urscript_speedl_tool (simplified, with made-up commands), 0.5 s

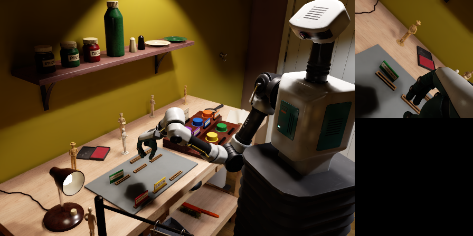R -110 669 1079, -6 100 4, -89 -7 45, 17, tips 14 31 124, 24 62 125, 6 62 125, -10 40 66, -22 39 59. Base. Camera 1684, 1 42 91, 100 -2 0

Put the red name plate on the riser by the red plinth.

speedl(in_tool([0.000, 0.000, 0.000, 0.00, 0.00, 0.00]), a=5)
rq_move(211)
set_thumb([0.000, 0.000, 0.000])
set_index([0.000, 0.000, 0.000])
set_middle([0.000, 0.000, 0.000])
set_ring([0.000, 0.000, 0.000])
set_little([0.000, 0.000, 0.000])
set_base([-0.038, -0.017, 0.425])
